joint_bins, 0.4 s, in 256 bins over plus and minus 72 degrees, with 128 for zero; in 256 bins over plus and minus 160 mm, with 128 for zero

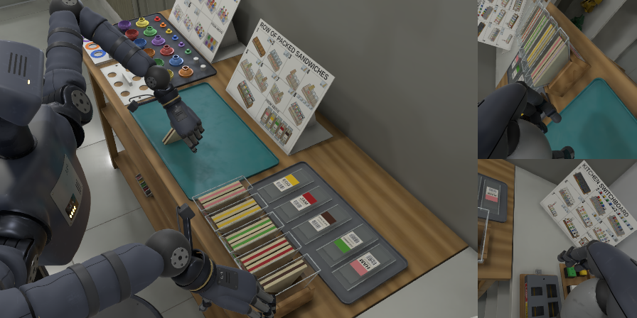R joints -15 131 24 121 96 -48 55, 492 -275 302, 0 0 -100, 100 0 0, 96, tips 15 -12 123, 21 106 124, 4 106 125, -13 107 122, -28 104 102. L joints 31 113 -53 135 107 -24 -48, 357 347 127, 23 14 -96, -51 86 1, 20, tips 15 -22 124, 15 -72 125, 6 -43 74, -10 -40 66, -21 -39 60. Torso joints 700. Base. Camera 492 -703 1111, 1 71 -71, 100 -1 0

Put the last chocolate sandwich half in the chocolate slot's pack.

128 128 128 128 128 128 128 255 128 128 128 128 128 128 128 128 128 128 128 128 128 128 128 173 148 77 120 164 121 58 53 128 128 128 128 128 128 128 128 128 128 128 128 128 128 128 128 128 128 128
